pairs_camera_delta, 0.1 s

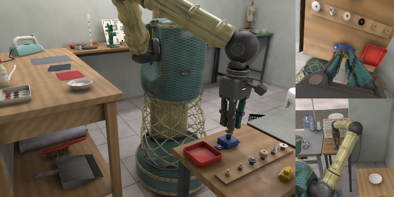R 261 73 697, 1 93 38, -88 19 -44, 14. Base. Camera 420, -1 -93 -38

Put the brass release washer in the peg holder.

position x=+0 y=-13 z=-7 grip=-5 | base forward=+0 left=+0 turn_left=+0.0
